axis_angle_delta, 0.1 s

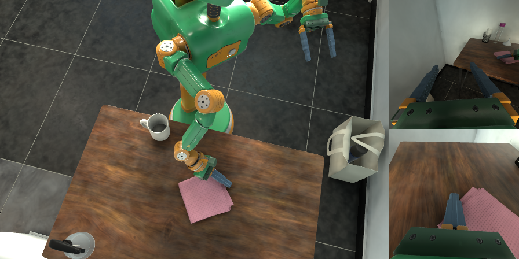R 498 -195 772, 68 43 -59, 54 -84 0, 0. L 317 272 1006, 88 -32 -34, -33 -94 5, 80. Camera 625 -399 1883, -31 18 -93, 51 86 -1

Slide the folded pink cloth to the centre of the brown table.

right position: 0.0 -0.5 -0.1; rotation: -0.26 0.63 -0.74 0.8; gripper: 0.0
left position: 0.0 0.0 0.0; rotation: 0.98 -0.19 0.02 0.1
